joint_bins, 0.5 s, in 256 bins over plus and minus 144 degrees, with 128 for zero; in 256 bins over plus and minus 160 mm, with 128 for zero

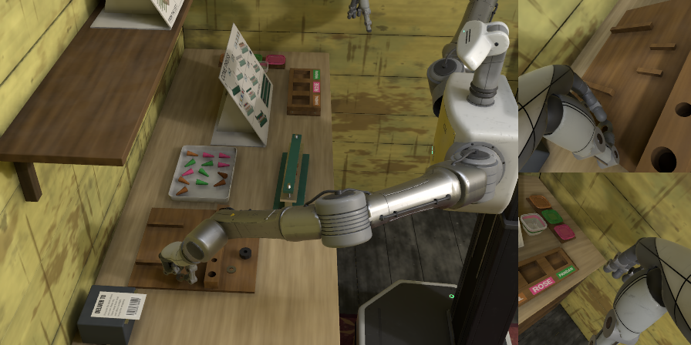R joints 72 134 -58 111 -93 86 -115, 347 -609 332, 0 0 -100, 42 -91 0, 104, tips 9 -10 133, 25 112 135, 7 113 135, -11 113 131. L joints 88 61 -108 80 110 -24 -3, 779 342 24, 0 0 -100, -86 51 0, 7, tips 17 -35 123, 18 -69 124, 7 -48 68, -11 -47 60. Torso joints 640. Base. Camera 447 1370 1189, 10 -78 -61, -99 -12 0

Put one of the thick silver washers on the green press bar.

128 128 128 128 128 128 128 255 128 128 128 128 128 128 128 128 128 128 128 128 139 131 120 138 121 128 143 0 128 128 128 128 128 128 128 128 128 128 128 128 128 128 128 128
